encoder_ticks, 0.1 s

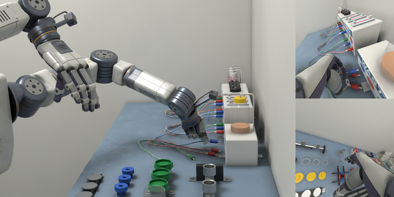R joints 124 8 -79 95 -92 101 -93, 445 77 345, 0 0 -100, 100 0 0, 96, tips 15 -12 123, 21 106 124, 4 106 125, -13 107 122, -28 104 102. L joints 41 98 -58 95 55 -82 141, 374 723 30, 31 18 -93, 60 -80 4, 0, tips 18 -37 106, 20 -51 108, 7 -45 63, -10 -43 56, -22 -42 51. Torso joints 625. Base. Camera 1240 -638 614, -61 75 -25, 78 62 -5
3464,2136,1150,3132,1006,3196,991,96,15,-12,123,21,106,124,4,106,125,-13,107,122,-28,104,102,2516,3159,1387,3124,2674,1117,3654,0,18,-37,106,20,-51,108,7,-45,63,-10,-43,56,-22,-42,51,625,0,0,2048

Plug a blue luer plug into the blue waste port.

3464,2136,1150,3132,1006,3196,991,96,15,-12,123,21,106,124,4,106,125,-13,107,122,-28,104,102,2516,3159,1387,3124,2674,1116,3654,0,18,-41,104,20,-46,105,7,-45,63,-10,-43,56,-22,-42,51,625,0,0,2048
